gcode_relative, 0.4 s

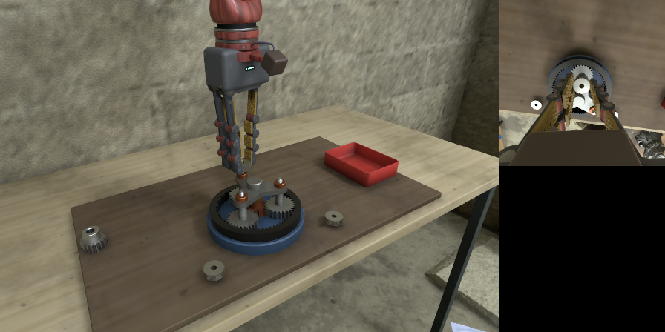R 603 -124 127, 1 0 -100, -34 -94 -1, 27. Base. Camera 349 308 367, 43 -78 -46, -88 -47 -3

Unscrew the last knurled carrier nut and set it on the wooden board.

G91 G1 X0.7 Y-0.5 Z0.2 A-0.6 B0.2 C47.5 S23.5
